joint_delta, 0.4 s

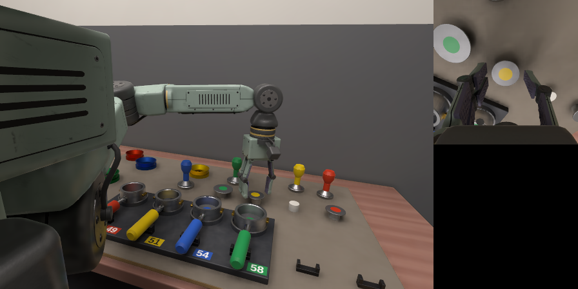R joints -34 102 83 106 77 94 76, 673 -169 52, 0 0 -100, 51 -86 0, 60. Torso joints 569. Base. Camera 78 -225 336, 92 27 -27, 30 -95 6

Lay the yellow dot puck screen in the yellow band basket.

R499496505503505495499486 B500500500
